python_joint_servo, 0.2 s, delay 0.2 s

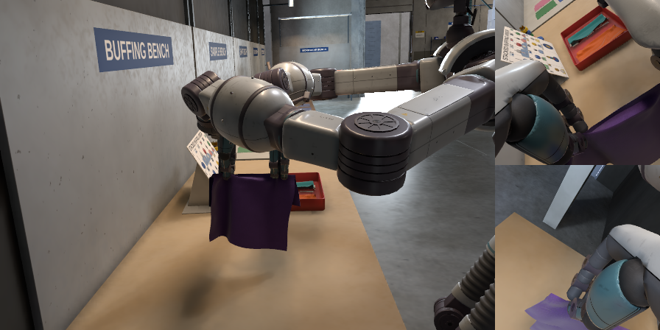R joints 107 12 -85 98 99 -60 -20, 555 264 279, 0 0 -100, -22 98 0, 0, tips 22 51 152, 30 69 154, 6 67 153. L joints 89 61 -59 96 107 -76 -46, 697 298 282, 0 0 -100, -22 98 0, 0, tips 21 -52 152, 30 -70 154, 6 -67 152. Torso joints 490. Base. Camera 272 1367 586, 31 -92 -24, -95 -31 -5
right.servo_j([1.875, 0.216, -1.478, 1.711, 1.721, -1.044, -0.351])
right.gripper.move(0.000)
right.move_thumb(0.022, 0.051, 0.152)
right.move_index(0.030, 0.069, 0.154)
right.move_middle(0.006, 0.067, 0.153)
left.servo_j([1.561, 1.057, -1.028, 1.679, 1.864, -1.329, -0.808])
left.gripper.move(0.000)
left.move_thumb(0.021, -0.052, 0.152)
left.move_index(0.030, -0.070, 0.154)
left.move_middle(0.006, -0.067, 0.152)
torso.move(0.490)
base.move(0.000, 0.000, 0.000)

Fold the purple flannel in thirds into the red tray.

right.servo_j([1.875, 0.228, -1.474, 1.724, 1.724, -1.049, -0.348])
right.move_thumb(0.024, 0.064, 0.147)
right.move_index(0.029, 0.059, 0.151)
right.move_middle(0.006, 0.065, 0.152)
left.servo_j([1.560, 1.055, -1.027, 1.692, 1.860, -1.326, -0.794])
left.move_thumb(0.023, -0.064, 0.147)
left.move_index(0.029, -0.061, 0.151)
left.move_middle(0.006, -0.066, 0.152)
